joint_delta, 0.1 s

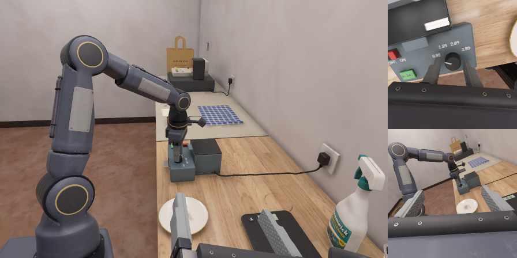R joints -1 3 -5 110 66 83 85, 373 -72 353, 2 100 -9, 95 -5 -30, 110. L joints 34 12 1 98 -19 60 136, 364 465 98, 0 0 -100, -32 -95 0, 42. Torso joints 536. Camera 295 -269 572, 15 88 -44, 99 -16 3

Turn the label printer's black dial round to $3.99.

R500499500501500500500500 L502508497508499483501500
